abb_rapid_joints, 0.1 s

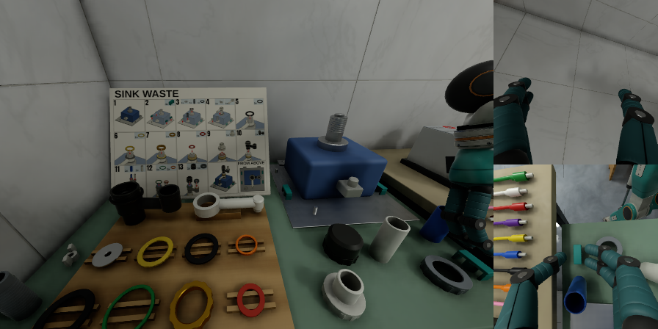R joints 58 110 -88 122 100 -63 -48, 162 -460 56, -44 7 -89, 36 93 -10, 27, tips 0 -23 146, 12 21 146, -12 21 146. L joints 164 -17 43 59 98 103 -166, 357 34 901, 91 40 -10, 0 -22 -97, 126, tips 0 75 145, 12 -74 147, -12 -74 147. Torso joints 448. Base. Head -27 29. Camera 186 -42 282, 78 -40 -48, -46 -89 0
T_ROB_R: MoveAbsJ [57.6,110.2,-88.1,122.3,100.3,-62.7,-48.4], vmax, fine, tool0;
T_ROB_R: g_MoveTo 26.7;
T_ROB_R: Set_thumb [0.0,-22.6,145.6];
T_ROB_R: Set_index [11.5,21.5,146.5];
T_ROB_R: Set_middle [-11.5,20.9,146.4];
T_ROB_L: MoveAbsJ [164.2,-17.3,43.1,58.7,98.1,103.5,-166.2], vmax, fine, tool0;
T_ROB_L: g_MoveTo 126.1;
T_ROB_L: Set_thumb [0.0,75.1,145.4];
T_ROB_L: Set_index [11.5,-74.1,146.5];
T_ROB_L: Set_middle [-11.5,-74.1,146.5];
Set_torso [447.9];
Set_base [0.0,0.0,0.0];
Set_head [-27.2,28.5];

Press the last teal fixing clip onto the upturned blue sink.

T_ROB_R: MoveAbsJ [57.5,110.1,-88.2,122.2,100.2,-62.5,-48.3], vmax, fine, tool0;
T_ROB_R: g_MoveTo 26.8;
T_ROB_R: Set_thumb [0.0,-22.5,145.0];
T_ROB_R: Set_index [11.5,21.7,146.6];
T_ROB_R: Set_middle [-11.5,21.2,146.4];
T_ROB_L: MoveAbsJ [164.1,-17.3,43.1,58.7,98.1,103.5,-166.2], vmax, fine, tool0;
Set_base [0.1,-0.1,0.0];
